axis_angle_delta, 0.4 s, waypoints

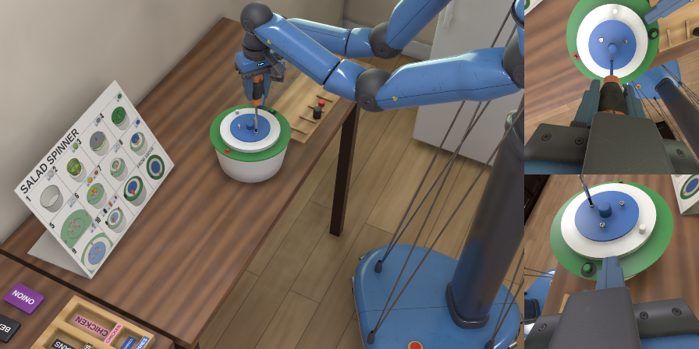R 557 -257 132, 27 78 -57, 95 -32 1, 0. L 576 -134 280, 1 -1 -100, -93 -37 0, 33. Base. Camera 651 1219 1458, -5 -67 -74, -100 6 0

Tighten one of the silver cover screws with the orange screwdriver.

right position: 0.1 0.0 -0.5; rotation: -0.44 0.89 -0.04 0.5; gripper: 0.0
left position: 0.1 0.0 -0.8; rotation: 0.00 0.00 -1.00 55.0; gripper: 0.0
base: 0.0 0.0 0.0
